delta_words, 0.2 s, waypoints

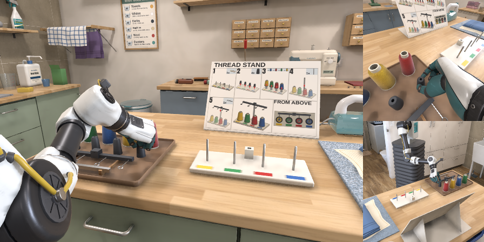R -130 269 683, -16 83 53, 96 1 28, 9, tips 15 30 125, 15 64 125, 6 44 74, -10 40 66, -21 39 59. Base. Camera 317, -1 28 96, 100 2 0

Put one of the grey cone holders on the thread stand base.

R up 15 cw 1 close 9t501514496i502486496m500500495r500500495l501501496 B500500500
